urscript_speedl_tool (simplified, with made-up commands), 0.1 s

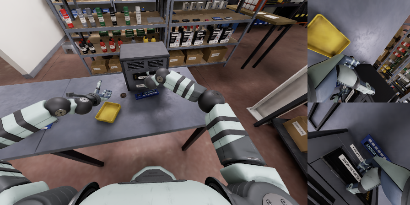R -42 442 565, -27 2 96, 0 100 -2, 48, tips 13 8 105, 18 68 106, 4 68 105, -11 68 102. L -288 412 434, 8 -14 99, -2 -99 -14, 75, tips 12 5 105, 17 -81 107, 3 -84 105, -10 -84 103. Base. Camera 571, 0 79 61, 100 0 0

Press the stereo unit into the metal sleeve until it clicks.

right: speedl(in_tool([0.000, 0.000, 0.000, 0.00, 0.00, 0.00]), a=5)
right: rq_move(163)
right: set_thumb([0.010, 0.182, -0.019])
right: set_index([0.000, -0.078, -0.010])
right: set_middle([0.000, -0.034, -0.009])
right: set_ring([0.000, -0.010, 0.000])
left: speedl(in_tool([0.000, 0.000, 0.000, 0.00, 0.00, 0.00]), a=5)
left: rq_move(17)
left: set_thumb([0.000, 0.000, 0.000])
left: set_index([0.000, 0.000, 0.000])
left: set_middle([0.000, 0.000, 0.000])
left: set_ring([0.000, 0.000, 0.000])
set_base([0.000, 0.000, 0.00])
